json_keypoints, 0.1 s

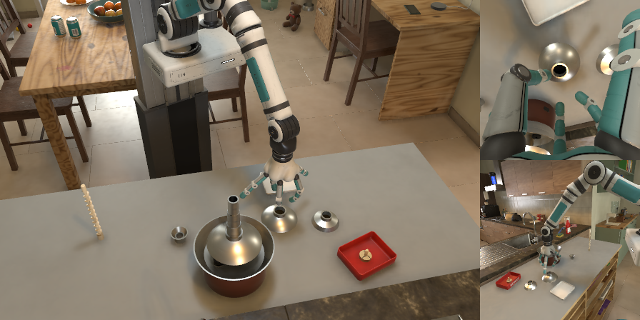R 652 39 116, 6 -1 -100, 99 -9 6, 57, tips 0 -36 146, 113 -36 129, 22 30 146, -22 30 146, -113 -37 129. Base. Camera 1384 -542 1096, -64 38 -67, 51 86 0
{"arm": {"points": [645.6, 40.0, 235.9, 613.8, 42.1, 113.9, 690.8, 35.4, 118.3], "thumb": [0.0, -36.5, 146.2], "index": [112.8, -36.3, 129.1], "middle": [21.6, 29.7, 146.3], "ring": [-21.7, 29.8, 146.5], "little": [-112.7, -36.6, 129.1]}, "base": [0.0, 0.0, 0.000]}

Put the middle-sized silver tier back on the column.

{"arm": {"points": [644.1, 42.9, 198.3, 612.2, 45.8, 76.3, 689.4, 39.1, 80.7], "thumb": [0.0, -37.1, 146.4], "index": [113.3, -36.3, 128.7], "middle": [21.1, 29.4, 145.8], "ring": [-21.3, 29.9, 145.9], "little": [-113.2, -36.6, 128.6]}, "base": [0.1, 0.1, 0.000]}
